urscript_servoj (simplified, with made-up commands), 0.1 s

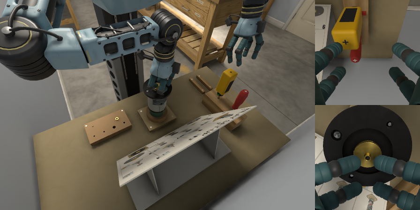R joints 65 47 -83 125 69 -90 -34, 356 -126 1024, 0 0 -100, -37 93 0, 12, tips 19 -14 109, 19 14 109, -19 14 109, -19 -14 109. L joints 79 50 -85 116 68 -80 -35, 487 150 1095, 30 -6 -95, 20 98 0, 61, tips 18 38 131, 19 -39 131, -19 -38 131, -19 39 131. Torso joints 853. Base. Camera 631 -408 1442, -43 42 -80, 67 74 2
right: servoj([1.1297, 0.8177, -1.4571, 2.1825, 1.2003, -1.5689, -0.5993])
right: rq_move(227)
right: set_thumb([0.019, -0.014, 0.109])
right: set_index([0.019, 0.014, 0.109])
right: set_middle([-0.019, 0.014, 0.109])
right: set_ring([-0.019, -0.014, 0.109])
left: servoj([1.3854, 0.8716, -1.4776, 2.0173, 1.1895, -1.3947, -0.6159])
left: rq_move(116)
left: set_thumb([0.018, 0.038, 0.131])
left: set_index([0.019, -0.039, 0.131])
left: set_middle([-0.019, -0.038, 0.131])
left: set_ring([-0.019, 0.039, 0.131])
set_torso([0.853])
set_base([0.000, 0.000, 0.0000])

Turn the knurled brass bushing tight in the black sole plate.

right: servoj([1.1599, 0.8451, -1.4926, 2.2207, 1.2117, -1.5504, -1.0207])
right: rq_move(249)
right: set_thumb([0.019, -0.009, 0.109])
right: set_index([0.019, 0.009, 0.109])
right: set_middle([-0.019, 0.010, 0.109])
right: set_ring([-0.019, -0.009, 0.109])
left: rq_move(118)
left: set_middle([-0.019, -0.039, 0.131])
left: set_ring([-0.019, 0.038, 0.131])
set_base([0.000, 0.000, 0.0001])
